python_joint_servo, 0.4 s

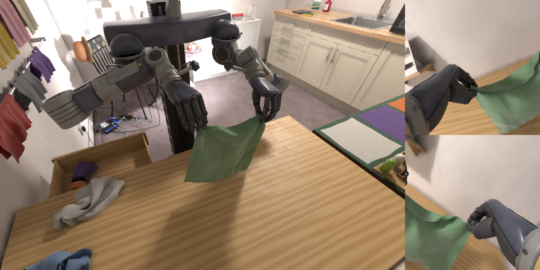R joints 42 91 -69 128 37 -86 71, 485 -88 1110, 52 8 -85, 84 13 53, 0, tips 16 43 122, 21 56 125, 4 54 124, -13 52 122, -28 53 109. L joints 47 61 -61 130 28 -88 61, 488 132 1063, 44 -24 -86, -90 -9 -43, 0, tips 15 -43 123, 21 -55 125, 4 -54 124, -13 -50 122, -27 -52 109. Torso joints 530. Base. Camera 872 -241 1449, -69 28 -67, 40 92 -3
right.servo_j([0.738, 1.584, -1.199, 2.233, 0.652, -1.495, 1.237])
right.gripper.move(0.000)
right.move_thumb(0.016, 0.043, 0.122)
right.move_index(0.021, 0.056, 0.125)
right.move_middle(0.004, 0.054, 0.124)
right.move_ring(-0.013, 0.052, 0.122)
right.move_little(-0.028, 0.053, 0.109)
left.servo_j([0.826, 1.070, -1.070, 2.271, 0.495, -1.532, 1.063])
left.gripper.move(0.000)
left.move_thumb(0.015, -0.043, 0.123)
left.move_index(0.021, -0.055, 0.125)
left.move_middle(0.004, -0.054, 0.124)
left.move_ring(-0.013, -0.050, 0.122)
left.move_little(-0.027, -0.052, 0.109)
torso.move(0.530)
base.move(0.000, 0.000, 0.000)

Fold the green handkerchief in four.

right.servo_j([0.783, 1.579, -1.207, 2.283, 0.709, -1.545, 1.257])
right.move_thumb(0.016, 0.049, 0.120)
right.move_index(0.020, 0.051, 0.123)
right.move_ring(-0.013, 0.053, 0.122)
left.servo_j([0.807, 1.202, -1.013, 2.330, 0.607, -1.613, 0.969])
left.move_thumb(0.016, -0.049, 0.120)
left.move_index(0.021, -0.049, 0.123)
left.move_middle(0.004, -0.053, 0.124)
